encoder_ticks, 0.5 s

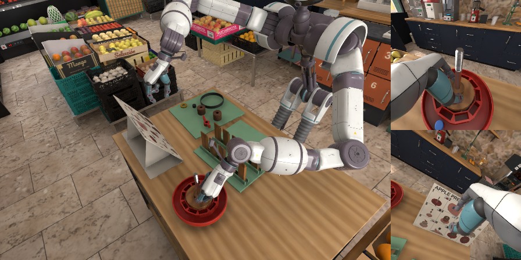R joints 142 41 -115 99 77 -63 66, 818 -165 1196, 0 2 -100, 100 -8 0, 25, tips 21 26 153, 22 90 155, 9 54 93. L joints 68 38 -42 93 27 -69 86, 895 226 952, 32 -41 -85, -79 -61 0, 26, tips 22 -24 153, 23 -84 155, 9 -56 79. Torso joints 484. Base. Camera 1136 698 1806, -36 -64 -68, -82 56 -10
3661,2519,737,3171,2929,1334,2800,25,21,26,153,22,90,155,9,54,93,2819,2482,1566,3111,2350,1268,3028,26,22,-24,153,23,-84,155,9,-56,79,484,0,0,2048

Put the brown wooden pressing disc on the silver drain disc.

3606,2765,757,3317,3091,1514,2431,43,21,14,153,21,101,155,9,54,92,2861,2488,1578,3135,2384,1211,3017,36,22,-17,153,22,-95,155,9,-55,85,486,0,0,2048
